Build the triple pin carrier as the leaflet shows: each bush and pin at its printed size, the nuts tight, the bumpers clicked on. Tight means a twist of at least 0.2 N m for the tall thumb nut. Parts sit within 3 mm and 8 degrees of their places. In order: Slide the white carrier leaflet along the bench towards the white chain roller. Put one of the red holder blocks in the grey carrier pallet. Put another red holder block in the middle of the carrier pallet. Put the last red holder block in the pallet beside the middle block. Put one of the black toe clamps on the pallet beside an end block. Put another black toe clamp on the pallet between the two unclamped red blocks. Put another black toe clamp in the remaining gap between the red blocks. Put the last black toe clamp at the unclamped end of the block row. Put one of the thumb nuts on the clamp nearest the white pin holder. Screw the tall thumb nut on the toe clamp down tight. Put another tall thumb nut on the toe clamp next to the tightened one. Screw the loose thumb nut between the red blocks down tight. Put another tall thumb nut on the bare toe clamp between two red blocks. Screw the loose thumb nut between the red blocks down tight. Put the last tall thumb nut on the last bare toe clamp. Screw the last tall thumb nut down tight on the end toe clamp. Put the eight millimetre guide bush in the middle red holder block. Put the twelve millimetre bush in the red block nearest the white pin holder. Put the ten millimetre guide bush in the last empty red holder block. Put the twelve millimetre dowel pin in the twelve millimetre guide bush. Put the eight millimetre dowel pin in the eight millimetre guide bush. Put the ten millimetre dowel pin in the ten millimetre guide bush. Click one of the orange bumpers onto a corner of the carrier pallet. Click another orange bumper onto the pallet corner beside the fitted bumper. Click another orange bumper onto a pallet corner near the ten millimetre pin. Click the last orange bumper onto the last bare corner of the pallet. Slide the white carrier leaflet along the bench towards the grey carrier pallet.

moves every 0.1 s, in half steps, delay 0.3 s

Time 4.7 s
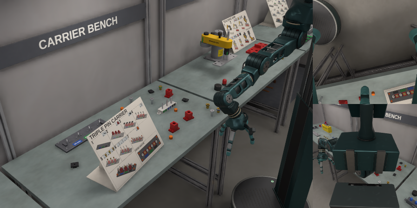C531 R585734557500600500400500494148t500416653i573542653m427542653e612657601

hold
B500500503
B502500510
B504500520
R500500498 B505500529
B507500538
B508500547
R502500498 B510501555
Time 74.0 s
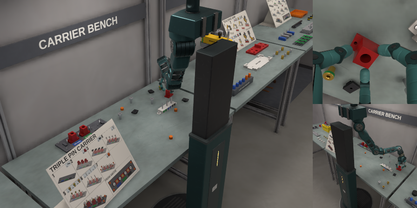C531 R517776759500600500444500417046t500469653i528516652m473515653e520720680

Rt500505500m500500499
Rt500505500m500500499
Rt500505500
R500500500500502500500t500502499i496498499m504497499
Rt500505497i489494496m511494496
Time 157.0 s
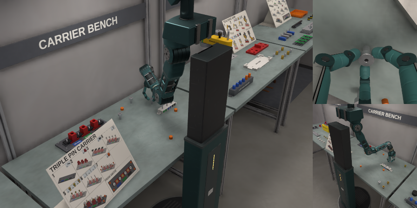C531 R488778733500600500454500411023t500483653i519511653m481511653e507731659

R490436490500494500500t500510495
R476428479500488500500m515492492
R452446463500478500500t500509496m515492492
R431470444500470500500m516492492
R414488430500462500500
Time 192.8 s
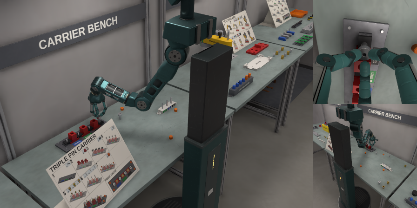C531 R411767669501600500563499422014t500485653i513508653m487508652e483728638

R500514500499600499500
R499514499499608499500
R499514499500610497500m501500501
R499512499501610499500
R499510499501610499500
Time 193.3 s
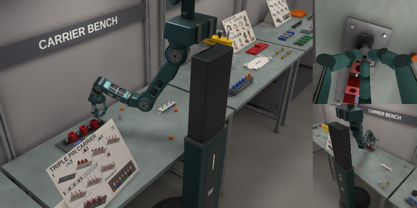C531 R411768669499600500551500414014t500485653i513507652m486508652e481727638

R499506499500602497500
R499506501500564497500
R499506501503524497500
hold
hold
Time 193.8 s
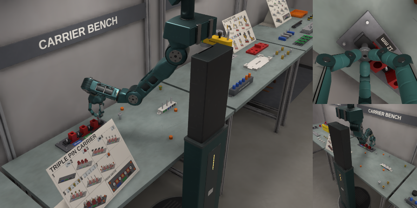C531 R411768669499600500456499410013t500484653i513507652m487507652e467717639

R500500500499458499500m499501501
R500494500499412499500
R501494501501396499500m499500500
R503496500503394500500
R503498500501394501500
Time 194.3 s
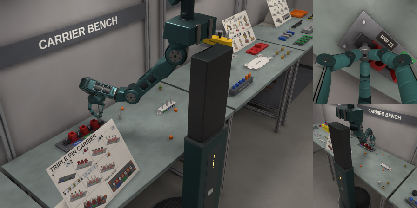C531 R410768669500600499459499409014t500484653i513508653m487507653e467718639

R503500500501396501500
R501508501500396500500
R500514503500410500500
R500514503500484503500
R501514501499564501500
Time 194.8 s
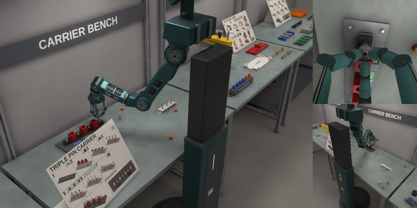C531 R411767668500600500563500422014t500485653i513508653m487508653e483728638

R500514500499600499500
R499514499500608497500m501499499
R499514499500610497500
R499514499501610499500m502499499
R499510499501610499500
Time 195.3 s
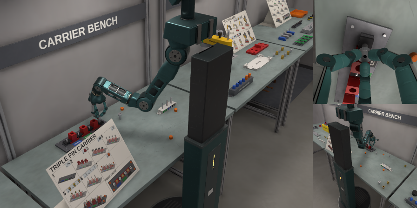C531 R411768669499600500551500414015t500485653i513508652m486508653e481727638

R497504500501594499500
R497498500500520497500
R499494501500440497500
R503494500501402499500
R504496501501396501500m499500501
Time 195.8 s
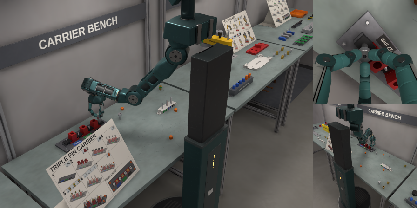C531 R411768669499600500458500409014t500485653i513508652m487508652e468718639

R504498501501394501500
R501500501500394500500
R499508501500394500500
R499514501501410501500
R501514501501486501500
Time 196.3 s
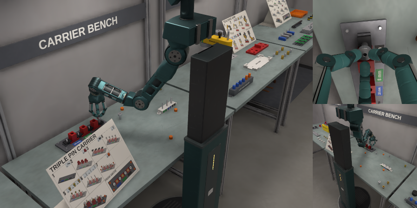C531 R411767669500600500546500411014t500485653i513508653m487508653e481727638

R501514501500564500500
R500514500499600499500
R499514499499608499500m501499499
R497514500499610499500
R497514500501612499500
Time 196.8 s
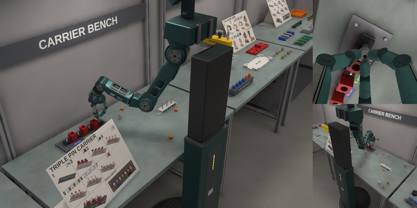C531 R411768669500600500559501420014t500485653i513507652m486508653e481727638

R497510500501610499500m501499500
R497504500501594499500t500497500i504502501m498501500
R499498501501520496500t500490500i510506501m492505501
R499494501500440497500t500488499i511506500m491505500
R503492500500404500500t500493500m494503500
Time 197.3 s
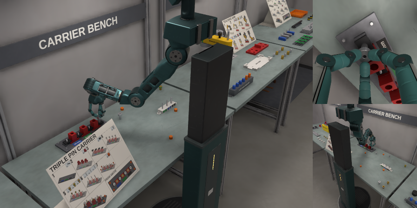C531 R411768669499600500465499406014t500485652i513507652m487508652e468718639

R506494500501396501500t500499500i502501500m498501500
R506498500501394501500i499499500
R501500501501394499500t500502500
R499506501501394499500
R499512501500402500500
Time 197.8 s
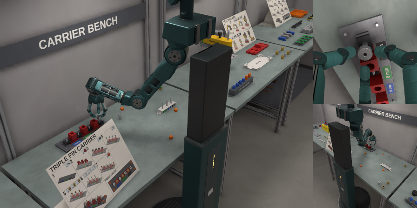C531 R411767669500600500518500402035t500474652i523513652m479512652e476724638

R501516501499440501500
R501518501499480501500t500502500i498499500m502499500
R503514500t500502499i497498499m503498499
R500508500t500508497i490494496m510494496
R500504500t500504500i497498500m503498500
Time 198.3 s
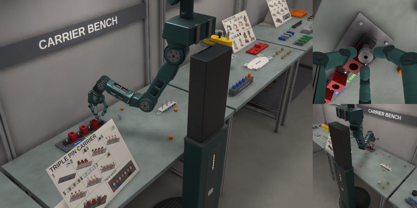C531 R410769669500600500586500450032t500476652i522512652m479512652e486729639

Ri502501501m498501501
Rt500504498i492495496m508496496
Rt500513493i480489489m519489489
Rt500514493i480488488m520488488
R500500500500506500500t500512494i482490490m518490490
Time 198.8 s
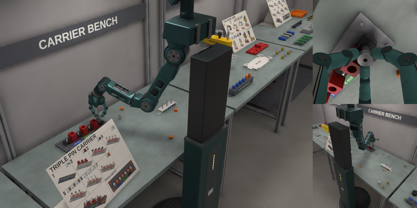C531 R411771669500600500587500451023t500481652i518510652m483510652e486730639

R500500500500538500500t500514493i480489488m520489488
R500500500500570500500t500516492i477487486m523487486
R500500500501586499500t500518490i475486484m525486484
R500500500501588499500
R500500500501588501500
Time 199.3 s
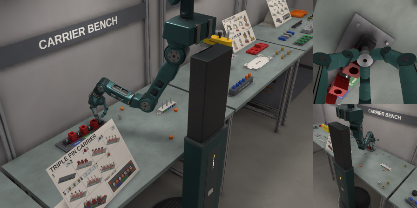C531 R411771669500600500571500429020t500481651i516509651m484509651e485729638

R500500500501590501500m525486483
R500500500500590500500
R499498501500584500500
R499498501500552500500
hold
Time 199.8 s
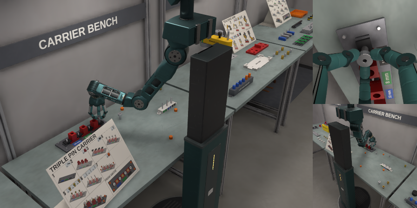C531 R411771669500600500503500400020t500482651i516509651m484509651e477725637

R500498500500504500500
hold
R499498501500506500500
R499498501500524500500
R500498500500540500500
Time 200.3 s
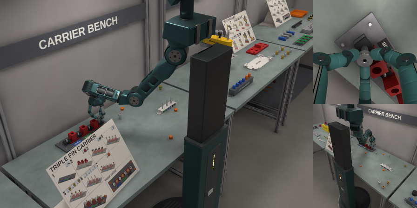C531 R411771669500600501473501404020t500481651i516509651m484509651e470720638

R500498500500532500500
Rt500520489m523487485
hold
hold
R501498501t500511495i487493493m512493493
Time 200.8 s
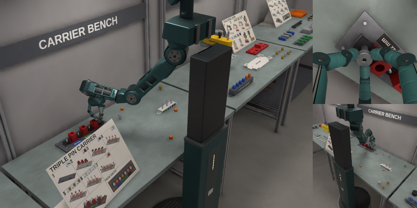C531 R410771669500600501454501411020t500480651i516509651m485509650e467718639

Rt500499500i499500500m501500500
Ri501500500m499500500
R501498501t500498500i501500500m499500500
Rt500498500i501501499m499500499
hold
R500496500i501501499m499500499
